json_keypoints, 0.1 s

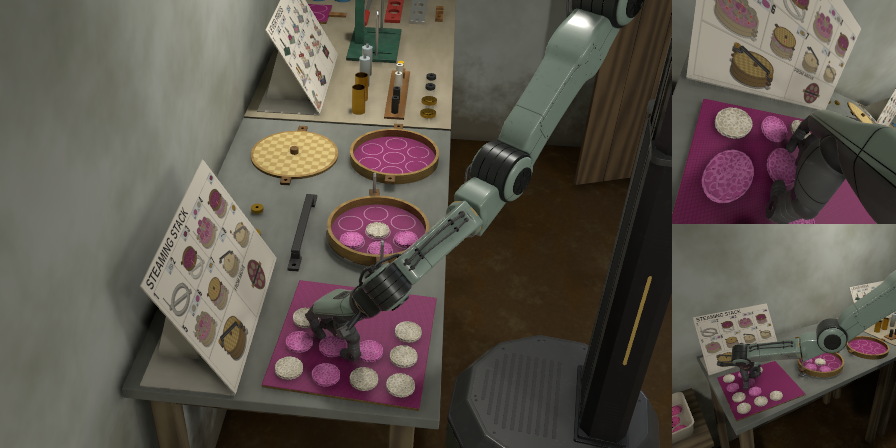R 504 496 11, 0 0 -100, 85 -53 0, 31, tips 20 22 133, 21 91 134, 8 52 86, -13 48 76. Base. Camera 175 1644 1214, 22 -77 -60, -96 -27 0
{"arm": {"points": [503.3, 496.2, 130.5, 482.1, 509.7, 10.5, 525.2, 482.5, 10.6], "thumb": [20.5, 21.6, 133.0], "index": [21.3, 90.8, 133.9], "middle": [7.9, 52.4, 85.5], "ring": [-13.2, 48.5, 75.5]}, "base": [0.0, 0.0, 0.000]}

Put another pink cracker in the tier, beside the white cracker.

{"arm": {"points": [503.0, 494.3, 128.7, 487.7, 503.5, 8.7, 518.6, 484.4, 8.8], "thumb": [21.7, 27.5, 130.8], "index": [22.1, 84.3, 131.8], "middle": [7.9, 52.5, 82.3], "ring": [-13.2, 48.5, 73.2]}}
